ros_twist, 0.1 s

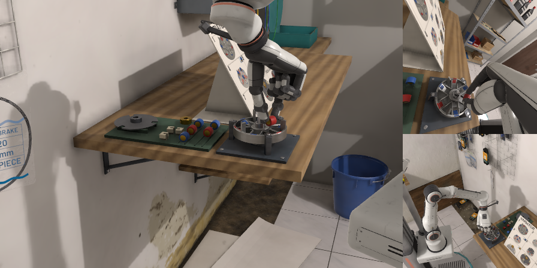R 493 -7 95, -1 0 -100, -15 -99 0, 3, tips 21 49 177, 22 83 178, 10 64 89, -14 60 80, -31 59 72. Base. Camera -137 880 473, 65 -67 -37, -72 -69 -1

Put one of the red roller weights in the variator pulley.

twist: {linear: {x: 0.001, y: -0.006, z: -0.051}, angular: {x: 0.00, y: 0.00, z: 0.00}}
gripper: {position: 0.000}
thumb: {thumb_x: 0.000, thumb_y: 0.000, thumb_z: 0.000}
index: {index_x: 0.000, index_y: 0.000, index_z: 0.000}
middle: {middle_x: 0.000, middle_y: 0.000, middle_z: 0.000}
ring: {ring_x: 0.000, ring_y: 0.000, ring_z: 0.000}
little: {little_x: 0.000, little_y: 0.000, little_z: 0.000}
cmd_vel: {linear: {x: 0.000, y: 0.000}, angular: {z: 0.00}}
